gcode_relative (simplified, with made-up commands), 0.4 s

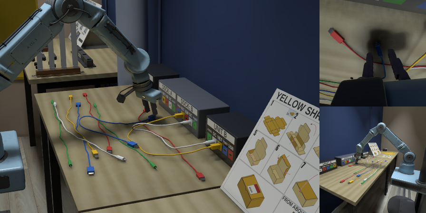R 650 119 41, 25 9 -96, 36 -93 1, 32. Base. Camera 126 -1444 608, 32 89 -32, 94 -34 0

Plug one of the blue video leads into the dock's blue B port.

G91 G1 X1.6 Y-2.6 Z-6.8 A-0.1 B0.0 C2.5 S27.2
